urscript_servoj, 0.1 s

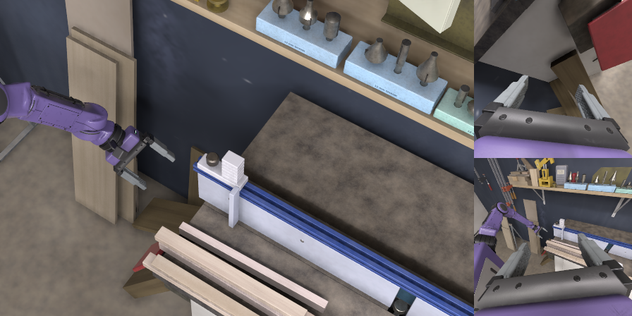R joints 137 68 92 113 129 63 -40, 388 -98 1443, 29 90 -34, 96 -26 14, 94. L joints 146 66 -27 86 50 -43 10, 470 554 891, 65 -35 -68, -76 -26 -60, 94. Torso joints 801. Camera 436 -423 2422, 13 53 -84, 98 -21 2
servoj([2.3929, 1.1792, 1.6121, 1.9754, 2.2469, 1.0989, -0.7000]) # right
rq_move(0) # right
servoj([2.5558, 1.1454, -0.4691, 1.4982, 0.8763, -0.7421, 0.1680]) # left
rq_move(0) # left
set_torso([0.801])

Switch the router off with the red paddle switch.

servoj([2.3921, 1.1806, 1.6120, 1.9772, 2.2471, 1.0979, -0.7003]) # right
servoj([2.5131, 1.3833, -0.3172, 1.5195, 0.7554, -0.4721, -0.1516]) # left
